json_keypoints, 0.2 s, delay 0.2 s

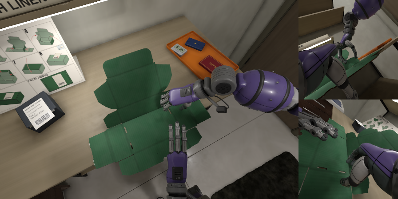R 425 -109 945, 11 6 -99, 42 90 11, 49, tips 15 15 124, 21 79 125, 4 79 125, -13 80 121. L 299 -52 911, 70 -38 -60, -53 28 -80, 96, tips 13 31 114, 27 -143 97, 4 -153 102, -18 -145 97. Base. Camera 235 90 1500, 43 -20 -88, -45 -89 -1
{"right": {"points": [411.4, -116.3, 1063.6, 410.3, -139.6, 940.9, 439.0, -77.5, 948.2], "thumb": [15.2, 15.0, 124.3], "index": [21.1, 78.7, 125.3], "middle": [4.2, 78.9, 124.8], "ring": [-12.6, 79.9, 121.4]}, "left": {"points": [215.1, -6.6, 982.9, 268.7, -35.7, 864.4, 330.3, -68.4, 957.1], "thumb": [12.9, 30.8, 113.9], "index": [26.5, -143.0, 96.9], "middle": [4.4, -153.0, 101.7], "ring": [-17.8, -145.2, 97.3]}, "base": [0.0, 0.0, 0.000]}

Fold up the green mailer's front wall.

{"right": {"points": [412.2, -42.8, 1050.7, 412.3, -77.3, 930.5, 421.8, -7.8, 931.0], "thumb": [15.3, 14.1, 124.3], "index": [21.1, 79.4, 125.2], "middle": [4.2, 79.3, 124.8], "ring": [-12.7, 80.3, 121.4]}, "left": {"points": [202.0, 14.7, 977.6, 274.8, -33.9, 877.1, 313.2, -58.5, 983.8], "thumb": [13.0, 31.1, 113.7], "index": [26.5, -143.1, 96.8], "middle": [4.4, -153.5, 101.8], "ring": [-17.8, -145.1, 97.3]}, "base": [0.0, 0.2, 0.000]}
